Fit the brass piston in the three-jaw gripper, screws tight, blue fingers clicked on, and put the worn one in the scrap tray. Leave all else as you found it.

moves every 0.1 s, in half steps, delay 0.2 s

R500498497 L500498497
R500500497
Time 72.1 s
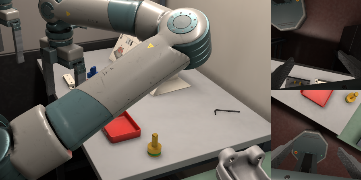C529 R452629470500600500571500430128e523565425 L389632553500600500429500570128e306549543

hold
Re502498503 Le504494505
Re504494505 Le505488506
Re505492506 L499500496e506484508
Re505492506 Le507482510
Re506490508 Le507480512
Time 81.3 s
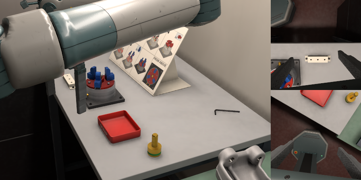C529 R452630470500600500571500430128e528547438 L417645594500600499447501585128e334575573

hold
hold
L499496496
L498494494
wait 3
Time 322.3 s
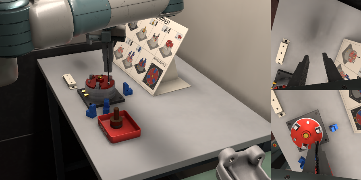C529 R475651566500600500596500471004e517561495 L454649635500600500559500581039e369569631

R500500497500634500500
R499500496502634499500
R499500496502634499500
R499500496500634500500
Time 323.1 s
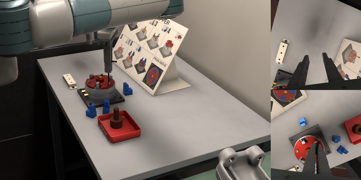C529 R475651566500600500473500404004e517563495 L454649635500600500559500581039e369569631

R499500496500634500500e496502505
R499498496500634500500
R499498496500634500500
R499498496500634500500
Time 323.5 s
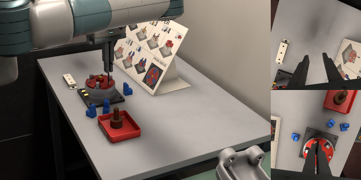C529 R475651566500600500406500465004e518563495 L454649635500600500559500581039e369570631

R499498496500634500500
R498498497500634500500
R498498497500634500500
R499498498498634501500
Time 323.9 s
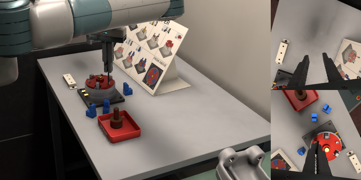C529 R475651566500600500411500546004e518564494 L454649635500600500559500581039e369570631

R499498498498634501500e496500505
R499498498500634500500
R498498497500634500500
R498498497500634500500
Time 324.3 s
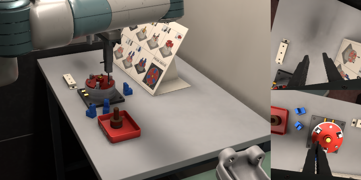C529 R475651566499600500473500596004e518564494 L454649635500600500559500581039e369570631

R499498498500634500500
R499498498500602500500
R499498496500558500500
hold
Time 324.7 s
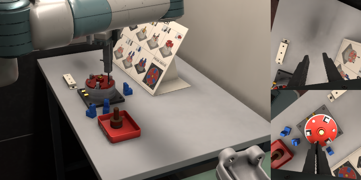C529 R475651566500600500544500590004e518565494 L454649635500600500559500581039e369570631

hold
hold
R499492498500490500500
R499486498500474500500
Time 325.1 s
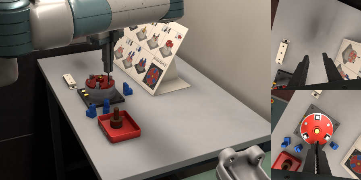C529 R475651566500600500565500576004e518565494 L454649635500600500559500581039e369570631

R498486497500436500500
R499492496500400500500
R499496496500376500500
R500498497500370500500
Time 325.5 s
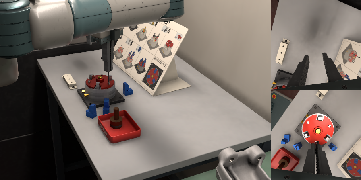C529 R475650566500600500545500589004e518564494 L454649635500600500559500581039e369570631

R500498497501368502500
R500498497501366502500
R500498497503366500500e500498500
R500498497502366499500
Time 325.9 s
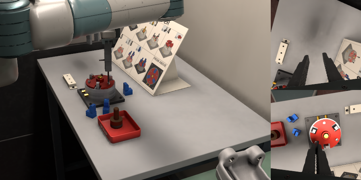C529 R475650566500600500467500594004e518564494 L454649635500600500559500581039e369570631

R500498497502366499500
R499498496500366500500
R499498496500366500500
R500498497500366500500
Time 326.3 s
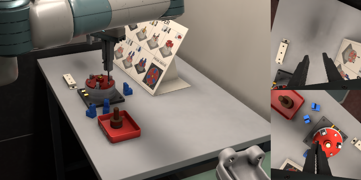C529 R475650566500600500408500539004e518563494 L454649635500600500559500581039e369569631

R500498497500366500500
R500498497500366500500
R500498497500364500500
R500498497500364500500
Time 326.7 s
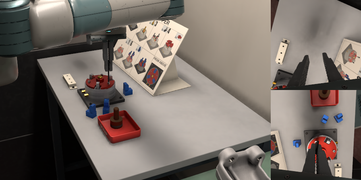C529 R475650566500600500409500459004e518563494 L454649635500600500559500581039e369569631

R499498498500366500500e496496505
R498498497500366500500
R498496497500366500500
R498498497500366500500
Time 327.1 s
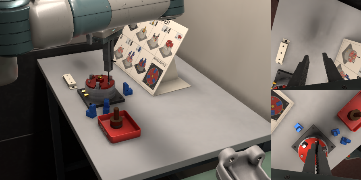C529 R475650566500600500469500405004e518562495 L454649635500600500559500581039e369570631

R500498497500366500500
R500498497500366500500
R500498497500366500500
R499498498500366500500
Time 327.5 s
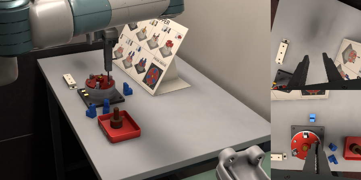C529 R475650566500600500550500413004e518562494 L454649635500600500559500581039e369570631

R498498497500368500500
R498502497500402500500
R499508496500450500500
R500510497500520500500
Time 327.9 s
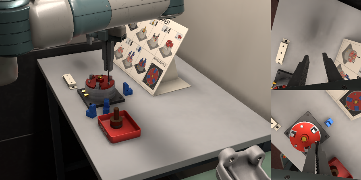C529 R475650566500600500595500468004e518563495 L454649635500600500559500581039e369569631

R500506497500580500500e498502501
R500500497500618500500
R500498497500632500500
R500498497500636500500
